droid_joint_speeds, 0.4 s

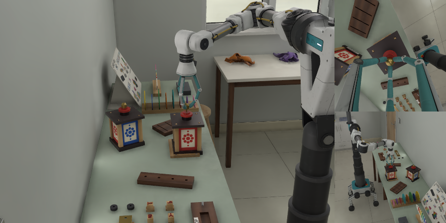R joints 63 88 -76 127 81 -80 -80, 399 -446 217, 0 0 -100, -50 87 0, 19, tips 0 -17 199, 13 7 198, -14 8 199. Torso joints 500. Base. Camera 554 1106 872, -4 -92 -40, -100 6 -3

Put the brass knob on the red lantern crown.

[-0.04, -0.01, -0.02, -0.02, -0.04, 0.05, 0.00, 0.98, 0.000, 0.000, 0.000, 0.000, 0.000, 0.000, 0.000, 0.000, 0.000, 0.000, 0.000, 0.000, 0.000]
